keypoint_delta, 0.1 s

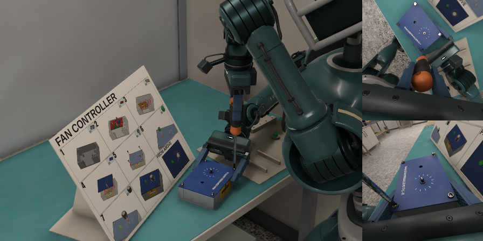R 70 903 1304, -46 39 -80, -87 0 50, 100. L 120 722 1310, -2 100 -3, -7 3 100, 33. Base. Camera 1783, -1 49 87, 100 2 0

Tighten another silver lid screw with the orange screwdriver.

R500500500492500505509499495 L499501500497499465507501534 B500500500
